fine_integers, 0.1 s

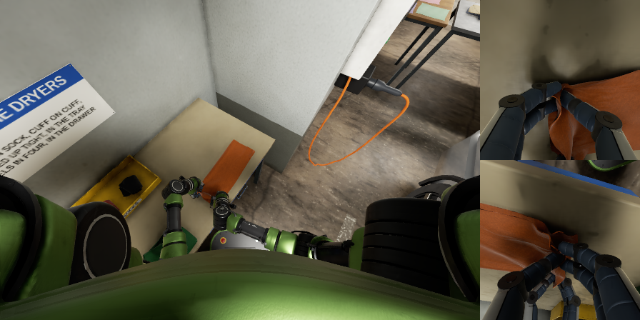R 325 135 857, 23 37 -90, -95 29 -13, 0, tips 0 -5 145, 12 7 147, -12 5 147. L 377 228 838, 3 -7 -100, 77 -63 6, 0, tips 0 5 145, 12 -7 147, -12 -7 146. Base. Head 0 63. Camera 95 1 1784, 45 0 -89, 0 -100 0
32472,13504,85671,-16473,21569,2155,0,0,-489,14508,1152,656,14682,-1152,550,14694,37678,22795,83803,27742,13140,-98,0,0,496,14525,1151,-653,14688,-1151,-654,14551,0,0,0,2,10996

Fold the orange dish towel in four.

32599,13403,86385,-16474,21573,2155,0,0,1755,13186,1152,-1255,13738,-1151,-1362,13717,37932,22680,85171,27839,13055,-456,0,0,-1864,13094,1151,1309,13673,-1151,980,13717,6,-1,0,13,10991
